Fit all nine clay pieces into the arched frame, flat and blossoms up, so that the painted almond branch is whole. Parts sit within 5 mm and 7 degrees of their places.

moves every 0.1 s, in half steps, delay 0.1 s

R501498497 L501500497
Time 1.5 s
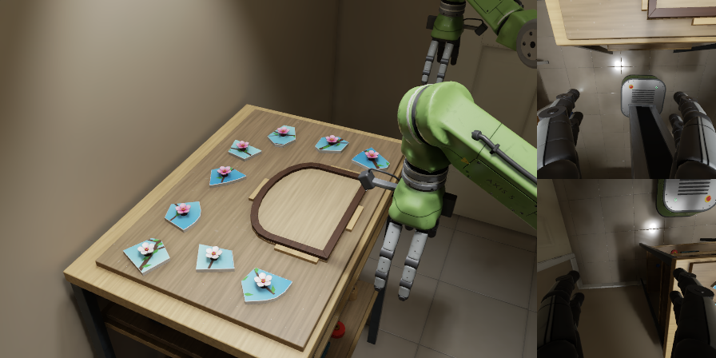C537 R609646555500600500450500413126t518426647i518574647m482574647r482426647e636599485 L550645387500600500549500587126t518574647i518426647m482426647r482574647e611607346

hold
Re498498501 Le496510502
Rt500502500i500498500m500498500r500502500 Lt500498500i500502500m500502500r500498500
R496498488500498500500t500508500i500492500m500492500r500508500 L490500494500492500500t500492500i500508500m500508500r500492500
R488498477500494500500t500512500i500488500m500488500r500512500 L477500489500482500500t500488500i500512500m500512500r500488500
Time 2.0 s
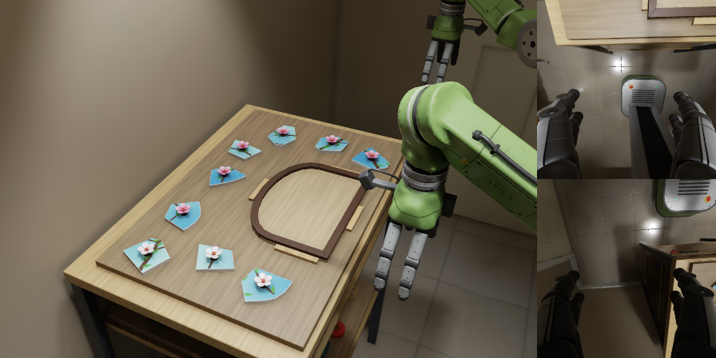C537 R609646555500600500450500413126t518427647i518573647m482573647r482427647e636599485 L550646387500600500549500587126t518574647i518426647m482426647r482574647e610608346

R475500455500488500500t500511500i500489500m500489500r500511500 L452502482500464500500t500489500i500511500m500511500r500489500
R462500434500484500500t500508499i500490499m500490499r500511499 L428502474500448500500t500492500i500511500m500511500r500489500
R449502418500480500500t500506500i500489500m500489500r500511500 L407504467501432502500t500494500i500511500m500511500r500489500
R444502407500476500500t500505500i500489500m500489500r500511500 L393504462501422502500t500495500i500511500m500511500r500489500
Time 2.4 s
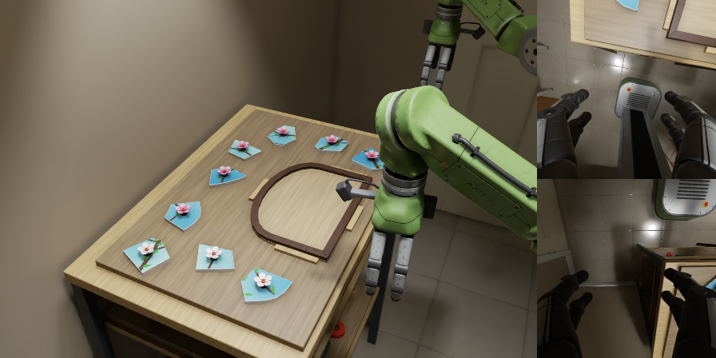C537 R604646547500600500457500410103t518440647i518559647m482559647r482441647e635601478 L540646384500600500526500597104t518560647i518440647m482440647r482560647e604609350

R442502404500474500500t500506500i500488500m500488500r500512500 L388504460501418502500t500495500i500511500m500511500r500489500
R443504406500474500500t500507500i500489500m500489500r500511500 L389504462499420503500t500493500i500511500m500511500r500489500e411496518
R448504412498476501500t500508500i500489500m500489500r500511500 L399504464499426503500t500492500i500511500m500511500r500489500e419486512
R457502423498480501500t500509500i500488500m500488500r500512500 L413502470499434503500t500491500i500512500m500512500r500488500e428484508
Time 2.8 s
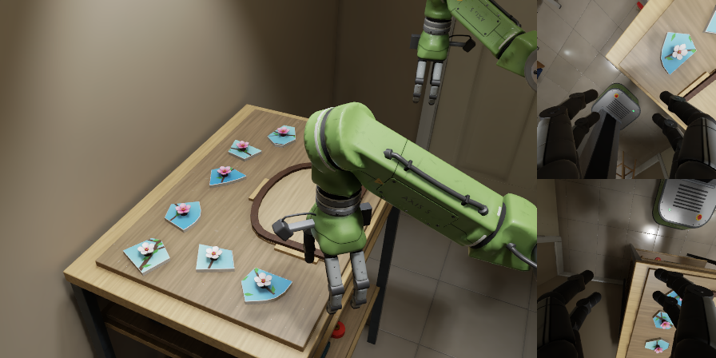C537 R591647527500600501474501403082t518447647i518546647m482546647r482455647e634604465 L517647376501600500468500595084t518553647i518454647m482454647r482546647e586610356

R470502446498486501500t500509500i500488500m500488500r500512500 L438502480499452503500t500491500i500512500m500512500r500488500e450486503
R481502467498490501500t500509500i500488500m500488500r500512500 L461500486500470504500t500491500i500512500m500512500r500488500e468492503
R492500484t500509500i500488500m500488500r500511500 L483500493500486504500t500492500i500512500m500512500r500488500
Rt500512500i500494500m500494500r500505500 L497498499501496502500t500489500i500506500m500506500r500494500
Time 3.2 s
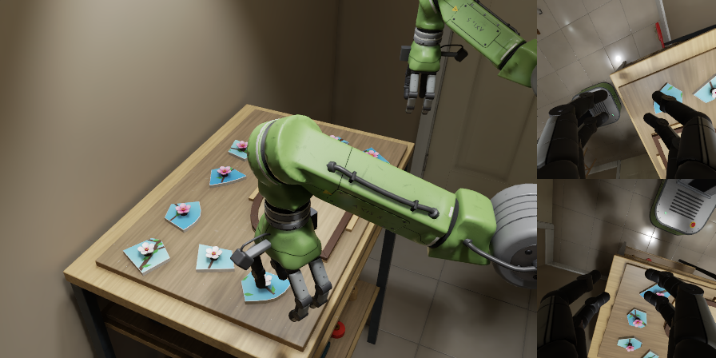C537 R584648515500600501486501401058t518458647i518532647m482532647r482468647e634605459 L502648371501600500436501577058t518542647i518467647m482467647r482533647e574606356

Rt500512500i500495500m500495500r500505500 Lt500488500i500505500m500505500r500495500
Ri500499500m500499500r500501500 Lt500488500
Rt500503499i500491498m500491498r500509498 Lt500497499i500508498m500508498r500491498
Rt500502500i500499500m500499500r500501500 Lt500498500i500501500m500501500r500499500
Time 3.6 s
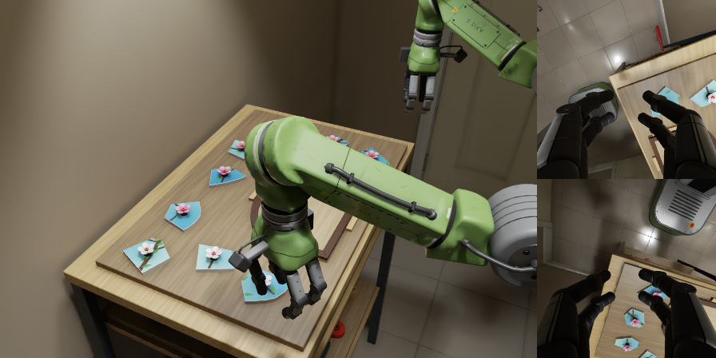C537 R584648514500600500486500401037t518472647i518525647m482525647r482475647e634605459 L501648371500600500434500576037t518528647i518475647m482475647r482525647e574607356

Rt500504499i500496499m500496499r500504499 Lt500497500
R504498498t500510498i500490497m500490497r500510497 L504498498
Rt500502500i500502500m500502500r500498500 Lt500498500
Ri500505501m500505501
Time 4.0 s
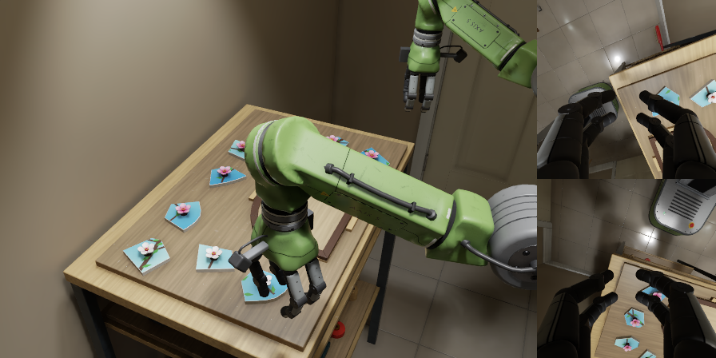C537 R584648514500600500486500401026t518477646i518519645m482519645r482481645e634605459 L501648371500600500435500576032t518524647i518476647m482476647r482523647e574607356

hold
hold
B503498501
B511493503
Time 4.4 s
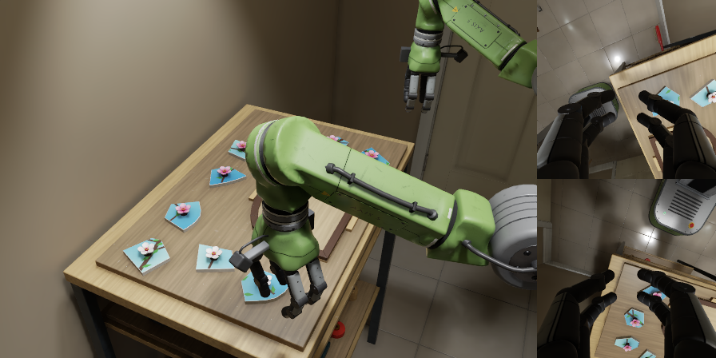C537 R584648514500600500486500401031t518476646i518523646m482523646r482477646e634605459 L501648371500600500435500576032t518524647i518476647m482476647r482524647e574607356

R500500500 B524485507
B536478510
B543473512
B545472512
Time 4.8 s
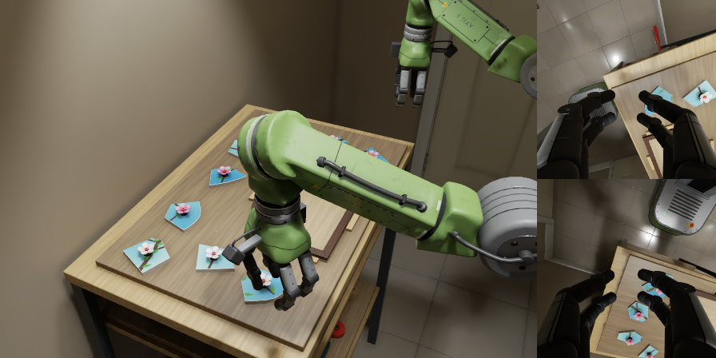C537 R577646521499600501488501401032t518476646i518524646m482524646r482477646e627605468 L498647376500600501433499574032t518524647i518476647m482476647r482524647e569607364

B541474512
B533480509
B520488506
hold
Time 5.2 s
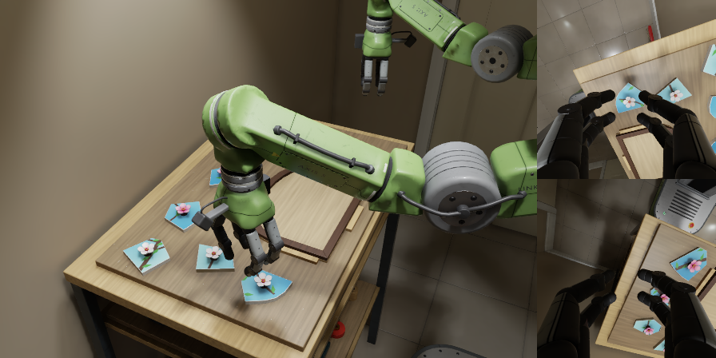C537 R561649540500600499491499400032t518476646i518524646m482524646r482477646e615605485 L486648393500600499431501572032t518524647i518476647m482476647r482524647e560607380

hold
hold
hold
hold
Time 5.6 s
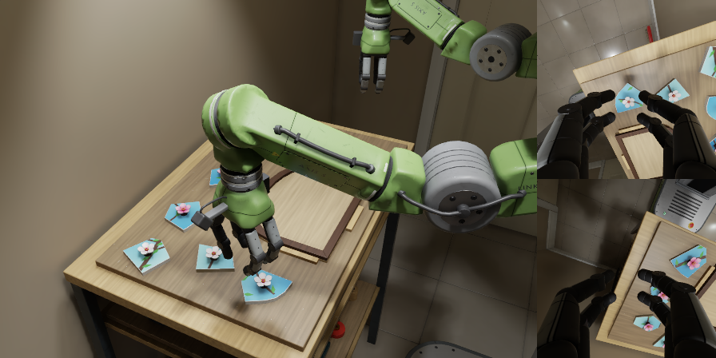C537 R561647538499600501492501400032t518476646i518524646m482524646r482477646e614605486 L487648391500600501430499572032t518524647i518476647m482476647r482524647e560607381

hold
hold
hold
hold
